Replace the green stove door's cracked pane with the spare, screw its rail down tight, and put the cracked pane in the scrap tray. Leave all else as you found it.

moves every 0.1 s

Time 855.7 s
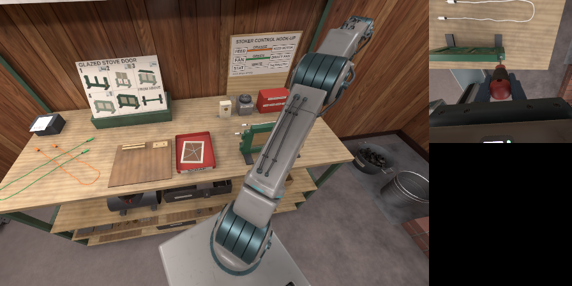C550 R611605409500600499593501536031e557548340 E472550

R499500499500440501500
R501500499500440501500
R500500499500440501500
R500500500500441501500
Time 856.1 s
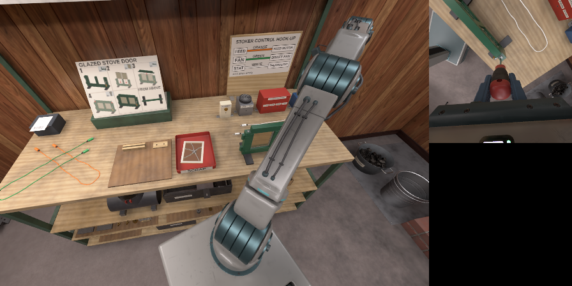C550 R611605409500600499535501594031e560548338 E472550

R500500499500441501500
R501500499500441501500
R500500500500440501500
R500500500500440501500
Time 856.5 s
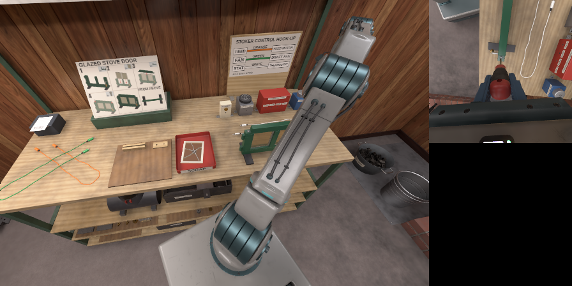C550 R612605409500600499455500589031e563548336 E472550

R500500500500440501500e510503493
R501500499500440501500
R501499499500440501500
R500499500500441501500
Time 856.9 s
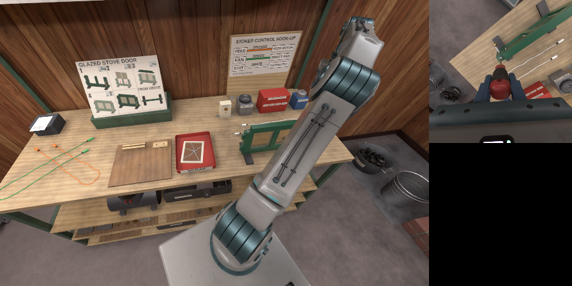C550 R612605409500600500403500526031e567549333 E472550

R500500501500441501500
R500501501500440501500
R500500500500440501500
R500499500500440500500
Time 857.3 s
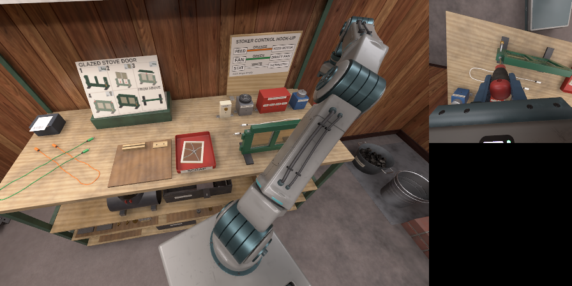C550 R612605409499600499416499445031e570550332 E472550

R500499500500441500500e510504495
R500500501500441501500
R500501501500440501500
R499500501500440501500
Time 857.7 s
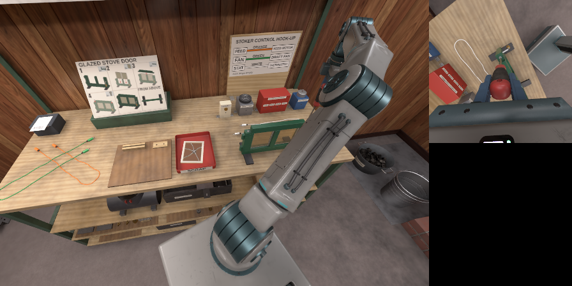C550 R612605409500600499484499401031e573552331 E472550

R499499500500440501500
R500499500500441501500
R500501500500440501500
R499500500500440501500
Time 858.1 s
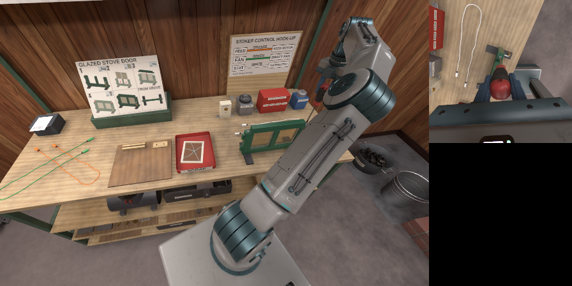C550 R612605409500600499563500422031e576553329 E472550

R499501500500444501500e510506495
R499506500500464501500
R500513499500485500500
R499510500
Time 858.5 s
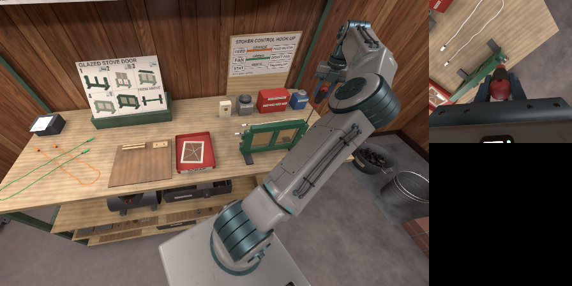C550 R611607409500600500590500456031e579555328 E472550

hold
R501507500
R501507500
hold
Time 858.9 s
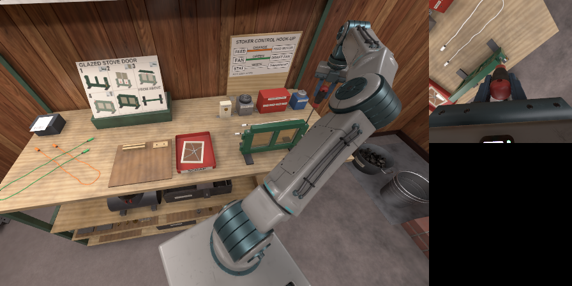C550 R612607410500600500590500456031e579555328 E472550

R500507500499513501500
R501506500499535501500
R500506500499553500500
R500506500499560500500
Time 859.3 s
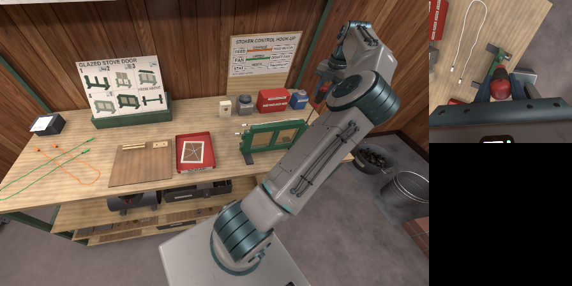C550 R612607409500600500557500418031e577554329 E472550

R500506500499561500500
R500506500499561500500e495499503
R500506500499561500500
R500506499499561500500
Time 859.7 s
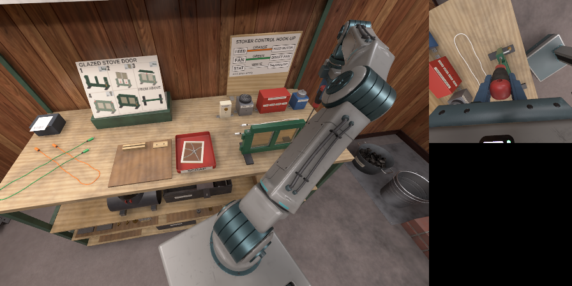C550 R612607409500600500477500403031e575552330 E472550

R500506499499561500500
R500506500499561500500
R500506500499561500500
R500506499499561500500
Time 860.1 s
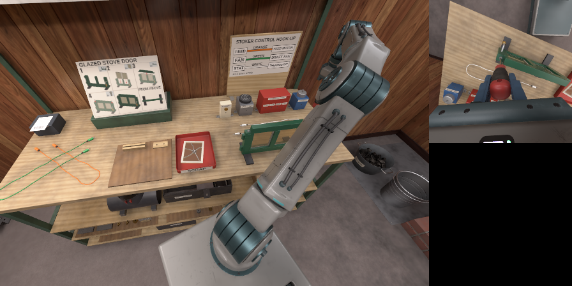C550 R612607409500600501413500451031e571550331 E472550

R499506499499561500500
R499506500499561500500
R499506500499561500500e494500505
R499506500499561500500e495500505
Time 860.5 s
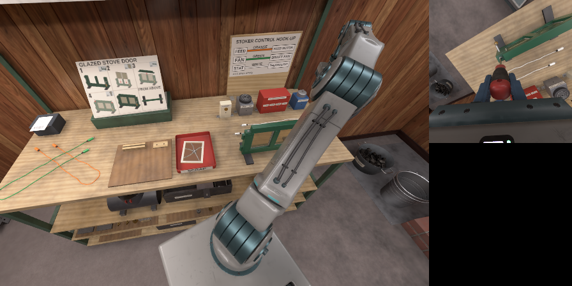C550 R612607409500600501405500532031e567548333 E472550

R499506500499561500500
R499506500499561500500
R499506500499561500500
R499506500499561500500
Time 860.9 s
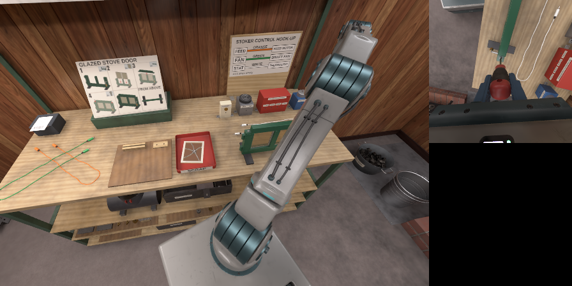C550 R612607409500600501461500592031e564547335 E472550

R500506500499562500500
R500506500499562500500
R500506500499561500500
R499506500499561500500e495502506
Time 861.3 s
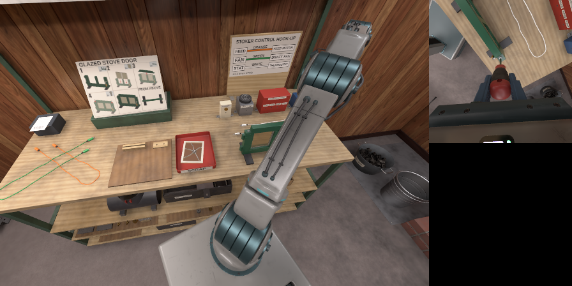C550 R612607409500600501542499591031e560547338 E472550

R499506500499561500500
R500506500499561500500
R500506500499561500500
R500506501499561500500
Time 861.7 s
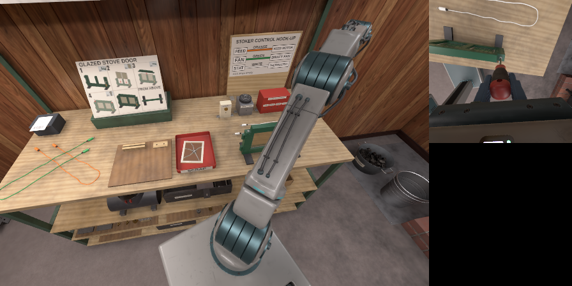C550 R612607409500600501596500529031e558547340 E472550

R500506501499561500500
R500506500499561500500
R500503500499549500500
R499497500499527500500
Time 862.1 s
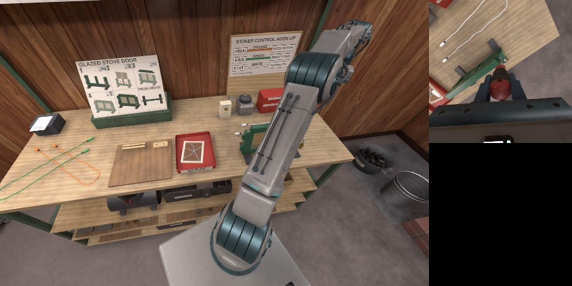C550 R612607410500600501591500459031e555548342 E472550

R499495500499496501500
R499495499499467501500
R500497499500448501500e509498493
R500499500500442501500
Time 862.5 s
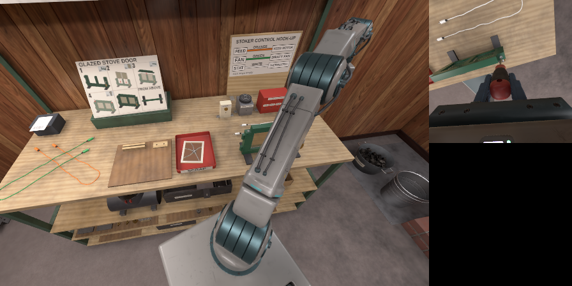C550 R611606409500600499600500506031e556549341 E472550

R500499500500441501500
R499500500500440501500
R500500500501440501500
R500500499501440501500
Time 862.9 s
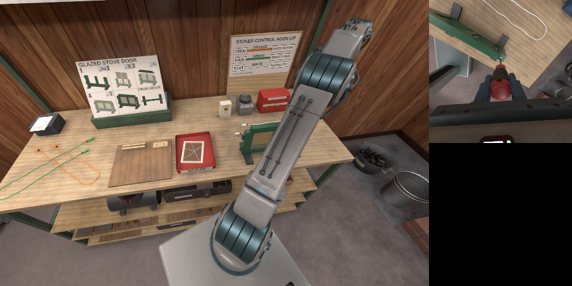C550 R611606409500600500563500578031e559548339 E472550

R500499499500441501500
R500500499500440501500
R500500500500440501500e511501493
R501500499500440501500
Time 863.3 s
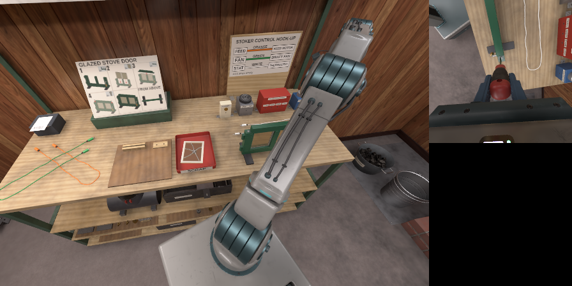C550 R611606409499600500484500599031e562548336 E472550

R501499499500441501500
R500500500500441501500
R500500500500440500500
R500500500500440501500
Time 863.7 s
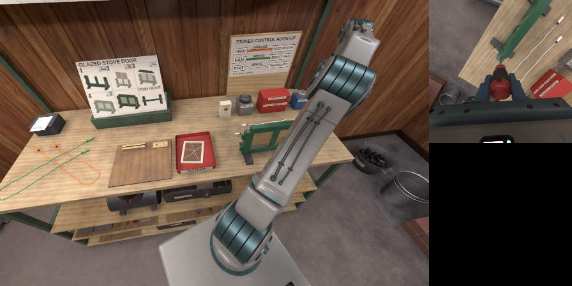C550 R612606409500600499416500554031e565548334 E472550

R500500500500440501500
R500500501500441501500
R500500500500441501500e510504494
R500500500500440501500
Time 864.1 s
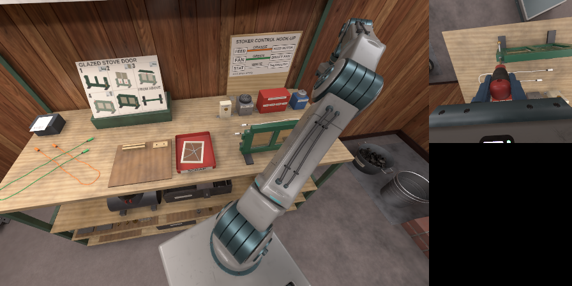C550 R612606409499600499403499474031e569549333 E472550

R501500500500440501500
R500500501500440501500
R499500500500441501500
R499500500501440501500
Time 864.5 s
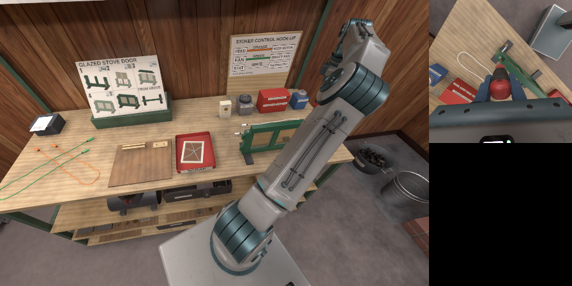C550 R612606409499600499454499411031e572551331 E472550

R500500500501440501500
R500500500500440500500
R499500501500441500500e510506496
R499499501500441501500
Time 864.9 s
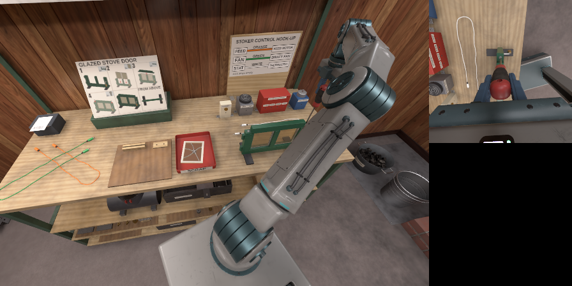C550 R612606409500600500536500407031e575552330 E472550

R500499500500440501500
R499500500500440501500
R498503500500453501500
R500508499500475501500
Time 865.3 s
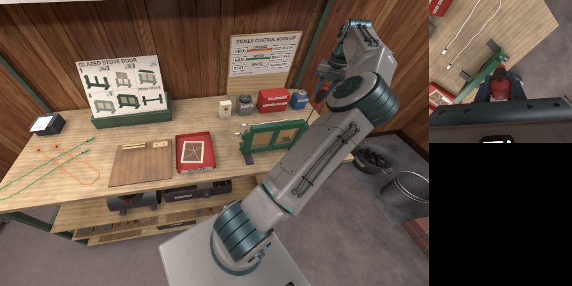C550 R611606409500600500589500453031e578555328 E472550

R500509500
R500510500
hold
hold
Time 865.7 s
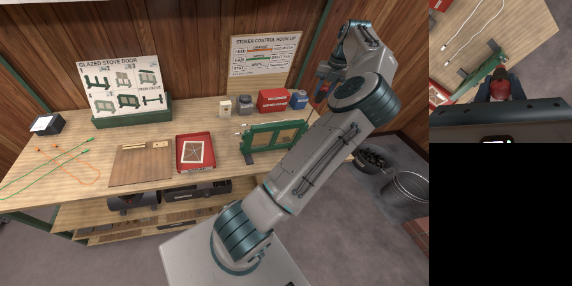C550 R612606409500600500590500456031e578554328 E472550

R502505502
R503501502e503506503
R502504502e504505501
R501509501501505499500
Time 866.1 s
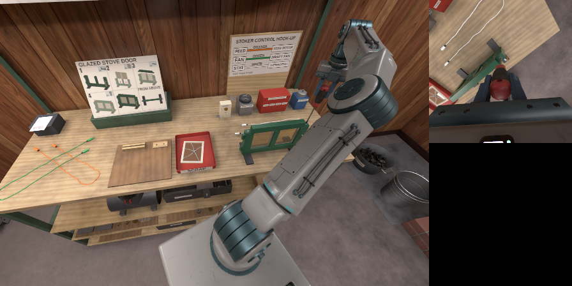C550 R612607410499600499590501456031e579556329 E472550

R500507500500524499500
R501507501500545499500
R501507502499557500500
R501507501500560499500
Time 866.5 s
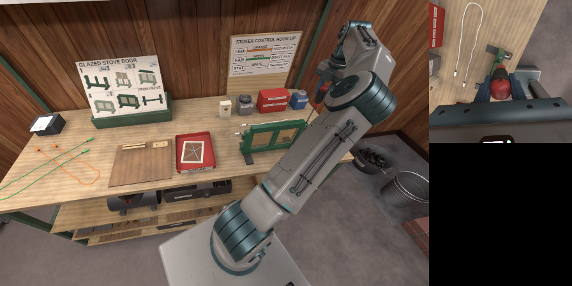C550 R612607410499600500548500413031e577555330 E472550

R501507501500561499500
R501507501500561499500e495497502
R501507501500561499500
R501507501500561499500
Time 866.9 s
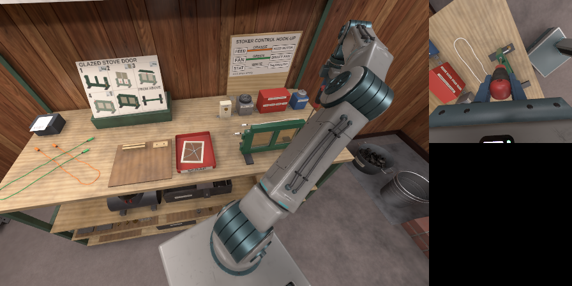C550 R612607410500600500467500405031e574553331 E472550

R501507501500561499500
R501507501500561499500
R501507501500561499500
R501507501500561499500
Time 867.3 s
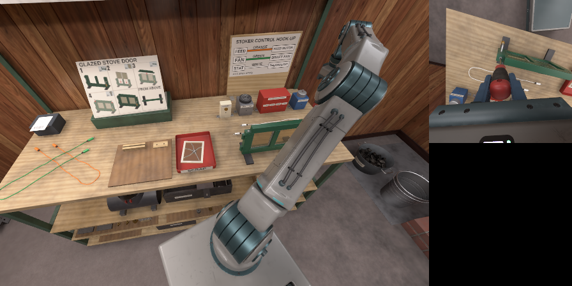C550 R612607410499600500408499461031e571551333 E472550

R501507501500561499500
R501507501500561499500e494497503
R500507501500561499500e495498503
R501507501500561499500e494498504
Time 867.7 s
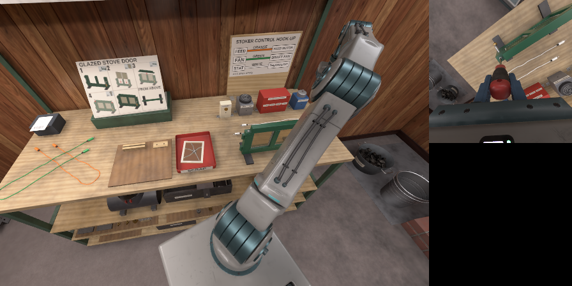C550 R612607409499600500409499542031e568549334 E472550

R501507501500561499500
R500507501499561499500
R500507501499561499500
R501507501499561499500
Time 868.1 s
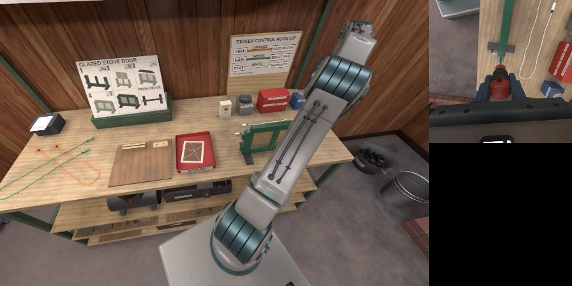C550 R612607409499600500471500596031e565549336 E472550

R501507501499561499500
R501507501499561499500
R500507501499561499500
R500507501499561499500e493500505
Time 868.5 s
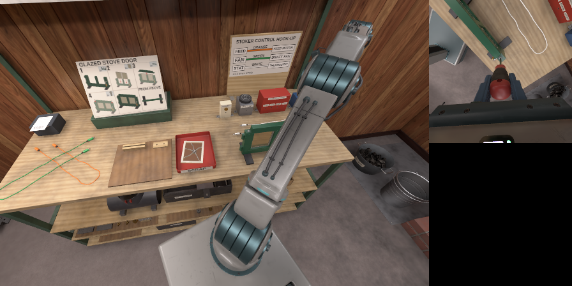C550 R612607410499600500552500586031e561548339 E472550

R500507501499561499500e494500505
R501507501499561499500e494501506
R501507501499561499500
R501507501499561499500
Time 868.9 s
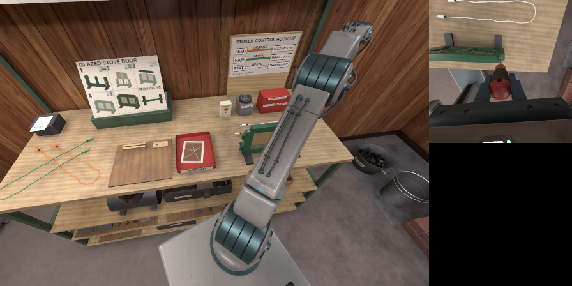C550 R612607410499600500598501519031e559549340 E472550

R501507501499561499500
R501506501499557499500
R500501501499538499500
R500497501499513500500
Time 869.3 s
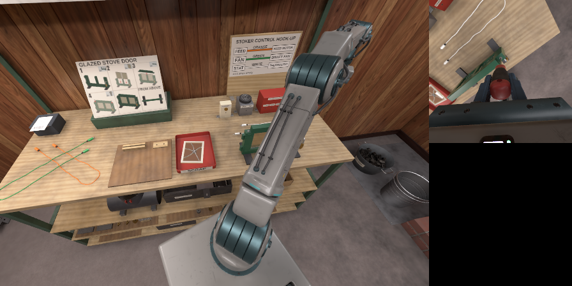C550 R612607410499600500590500457031e556549342 E472550

R500496501500481500500
R500496500500456500500
R499498499500443500500
R499499500500440501500
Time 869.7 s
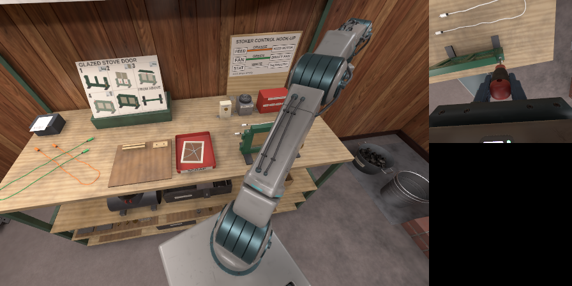C550 R612606410500600499599500516031e557549342 E472550

R500500500500440501500e510499492
R500499499500440501500
R500499499500441501500
R500499499500441501500
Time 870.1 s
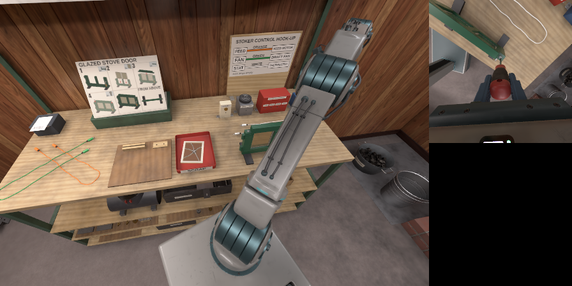C550 R612606410500600500554500584031e560548339 E472550

R500500500500440501500
R500500500500440501500
R500500500500440501500
R500500499500441501500
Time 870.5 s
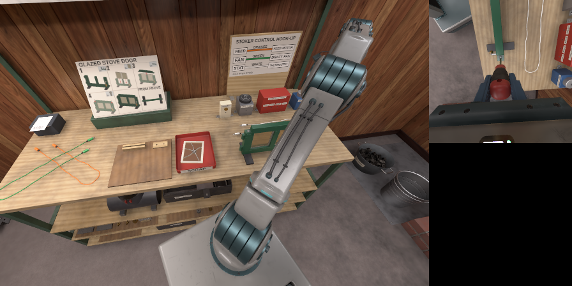C550 R612606410500600500474500596031e563549337 E472550

R501500499500441501500
R501500500500440501500e511503494
R500500500500440501500
R500501500500440501500
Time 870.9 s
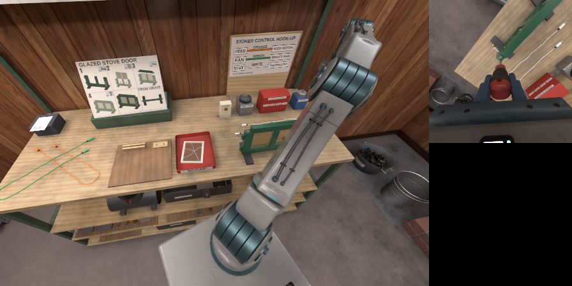C550 R612606409499600500411500545031e566549334 E472550

R500500500500441501500
R500500500500441500500
R500500500500440500500
R500500500500440501500
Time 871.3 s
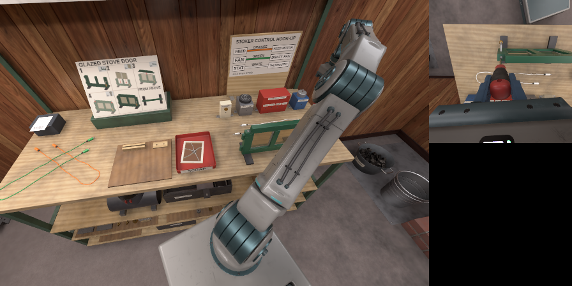C550 R612606409500600500407500464031e569550333 E472550

R500500501500440501500
R500500501500440501500e510505496
R500500500500440500500
R500500500500441500500
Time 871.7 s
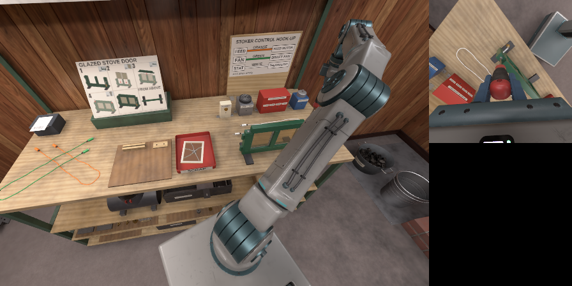C550 R612607410500600500464499407031e573552331 E472550

R499499500500441501500
R499500500500440501500
R500500500500440501500
R499500500500440501500e509507496
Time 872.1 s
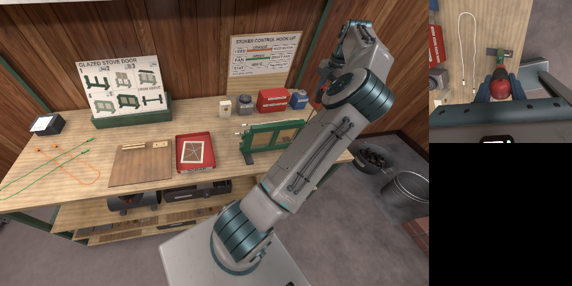C550 R612607410500600499545500411031e575554330 E472550

R499499501500441501500
R500501500500444501500
R500505500500464501500
R499509500500485500500
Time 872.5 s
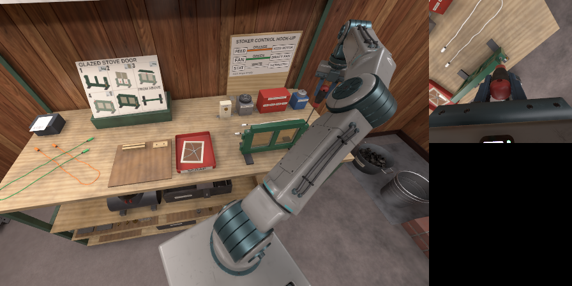C550 R612607410499600499589500455031e578556329 E472550

R500508500
R500508500
hold
hold
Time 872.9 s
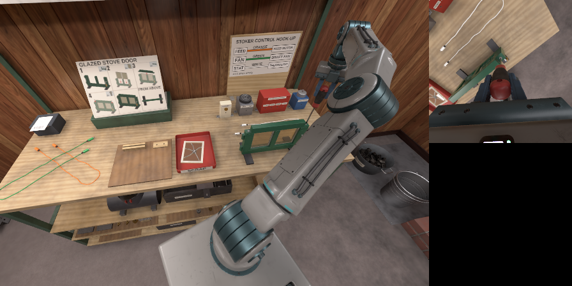C550 R612607410500600500590500456031e579555329 E472550

R501508501500524500500
R501508500500547500500e498498500
R500508500500559500500e497497501
R500508501499560500500e494497502
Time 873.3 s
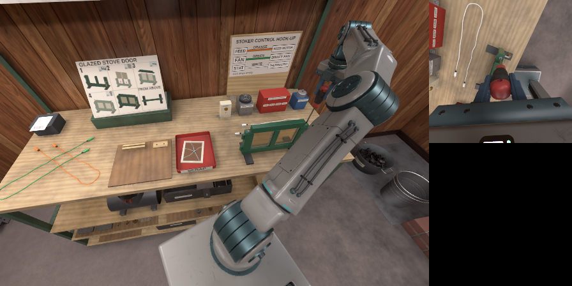C550 R612607410500600501549501413031e577554329 E472550

R500508501499561500500e493496504
R500508501499561500500e493496504
R500508500500561500500e493495503
R500508500500561500500e493496504
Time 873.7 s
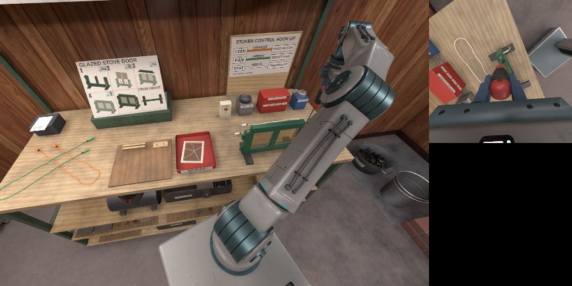C550 R612607409500600501467500405031e574552330 E472550

R500508501499561500500e493498505
R500508501499561500500e493498505
R500508501499561500500e493498504
R500508500500561499500
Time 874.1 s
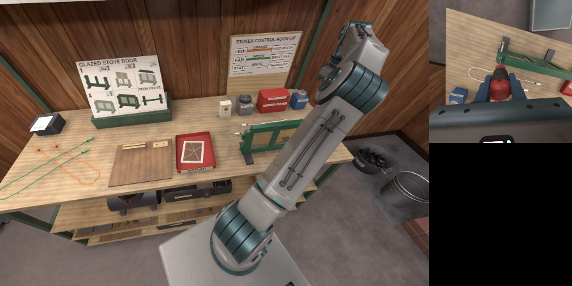C550 R612607409500600500408500461031e571551332 E472550

R500508501500561499500
R500508501499561500500
R500508501499561500500
R500508501500561499500
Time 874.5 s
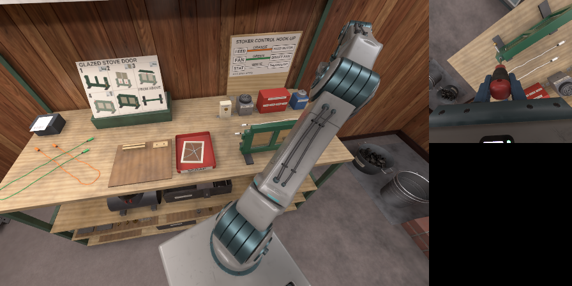C550 R612607409500600500409500542031e567549334 E472550

R500508501500561499500
R500508501500562500500
R500508501499562500500e494500505
R500508501499561499500e494500505
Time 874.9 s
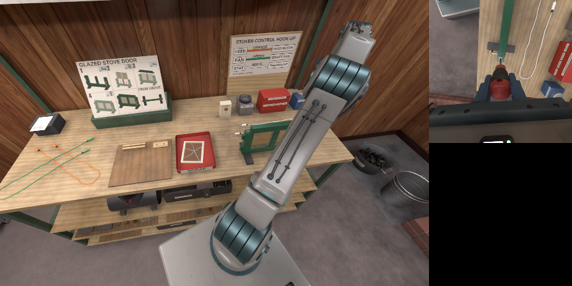C550 R612607410500600500471500596031e564548336 E472550

R500508501499561499500e494500505
R500508501499561500500e492501506
R500508501499561500500e492501507
R500508501499561499500e492501507
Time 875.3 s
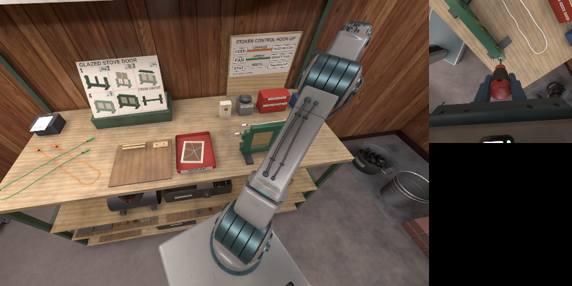C550 R612608410500600500551500586031e561548338 E472550

R500508501499561499500e492502507
R501508500499561500500
R501508500499561500500
R500508501499561500500
